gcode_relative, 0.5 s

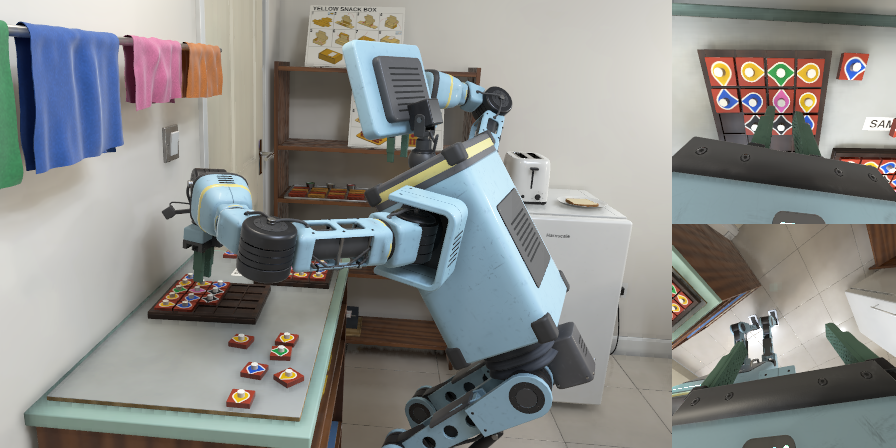R 311 -300 1133, 0 0 -100, 0 -100 0, 110. L 518 376 930, 11 2 -99, 16 -99 0, 26. Base. Camera -266 1342 1392, 41 -87 -27, -90 -43 3

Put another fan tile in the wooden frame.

T2 G91 G1 X87.6 Y-64.5 Z-1.7 A0.1 B-3.1 C0.2 S25.7
